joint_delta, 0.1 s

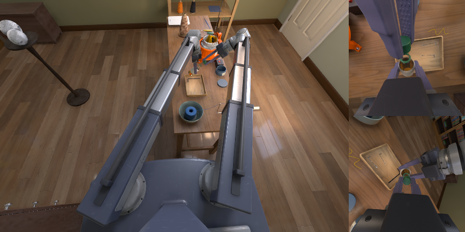R joints 20 190 156 45 -102 -158, 763 -254 941, 4 72 -70, 59 54 60, 21. L joints -25 188 202 9 -87 -69, 766 -197 871, -1 -16 -99, -100 6 0, 38. Torso joints 618. Camera 27 -5 1551, 49 -3 -87, -6 -100 0

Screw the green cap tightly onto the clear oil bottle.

R499500500500501501480 L500500500500500500490
